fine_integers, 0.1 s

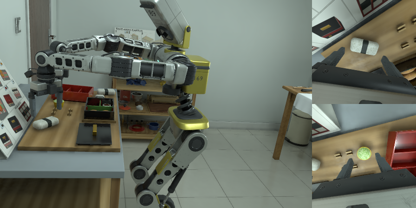R 583 -20 92, 0 0 -100, -5 -100 0, 66. L 604 225 92, 0 0 -100, -72 -69 0, 110. Base. Camera 439 1413 537, -22 -92 -32, -98 20 10
58251,-2017,9190,-31390,723,-59,6559,60385,22492,9190,28882,-12253,22,10959,0,0,0

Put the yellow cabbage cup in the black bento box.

58251,-2016,8440,-31390,726,-63,6559,60386,22492,9190,28882,-12254,23,10959,0,-1,-2
